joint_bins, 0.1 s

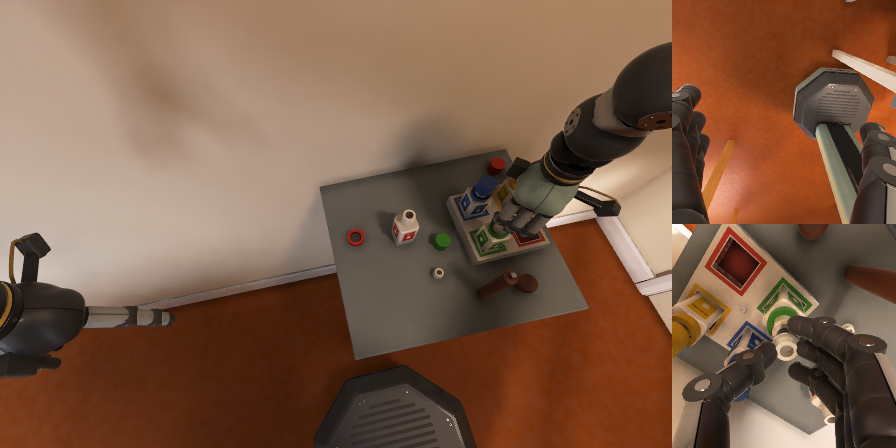R joints 122 50 -124 115 -73 15 15, 480 -277 164, 0 1 -100, -73 68 0, 14, tips 0 -15 144, 23 12 145, 0 17 147, -23 10 145. L joints -10 132 15 123 -65 34 -130, 411 380 278, 0 0 -100, 0 -100 0, 126, tips 0 76 145, 23 -74 147, 0 -74 147, -23 -74 147. Torso joints 692. Base. Camera 295 65 707, 41 -4 -91, -22 -97 -6

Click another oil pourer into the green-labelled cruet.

127 129 128 126 129 130 126 0 128 132 127 128 125 127 128 126 127 128 126 127 128 128 128 128 128 128 128 255 128 128 128 128 128 128 128 128 128 128 128 128 128 128 128 128
